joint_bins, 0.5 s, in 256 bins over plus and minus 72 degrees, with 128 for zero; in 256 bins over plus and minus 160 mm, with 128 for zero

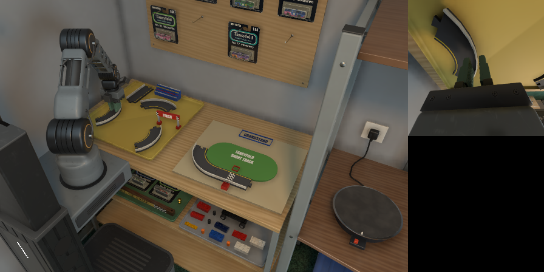R joints -29 46 96 0 39 20, 484 237 58, -1 0 -100, 15 -99 0, 16. Torso joints 512. Base. Camera -428 -750 975, 66 37 -65, 49 -87 0

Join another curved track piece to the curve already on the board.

128 135 127 127 121 129 42 128 128 128 128
